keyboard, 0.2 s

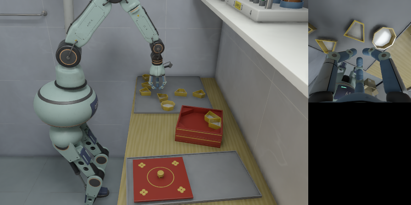R 26 660 1336, 3 100 6, 2 6 -100, 17, tips 0 -17 146, 15 8 146, -14 8 146. Base. Camera 773, 0 50 87, 100 -1 0

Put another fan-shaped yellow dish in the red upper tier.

> a36 f9 w33 i1 q1 j1 x1
